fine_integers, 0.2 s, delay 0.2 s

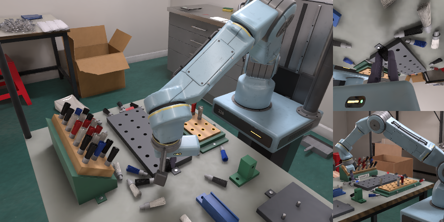R 616 159 865, -12 -18 -98, 88 -48 -2, 13. Base. Camera 879 525 1307, -49 -69 -53, -83 56 3
61620,15873,86509,26046,15533,-3034,1327,0,0,0

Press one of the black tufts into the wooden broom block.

56892,10791,91023,27070,17757,97,0,2,-10,1
